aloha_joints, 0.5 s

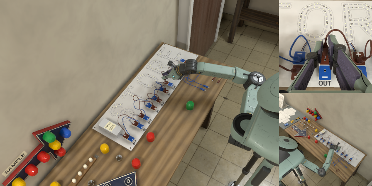R joints 87 90 -79 110 -106 60 28, 792 -244 884, 70 0 -71, 0 -100 0, 11. Torso joints 568. Base. Camera 250 716 2102, 39 -49 -78, -84 -54 -8
[1.510, 1.573, -1.383, 1.925, -1.842, 1.040, 0.489, 0.09, 0.568, 0.000, 0.000, 0.000]

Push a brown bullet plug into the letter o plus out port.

[1.519, 1.565, -1.392, 1.938, -1.853, 1.036, 0.494, 0.07, 0.568, 0.000, 0.000, 0.000]
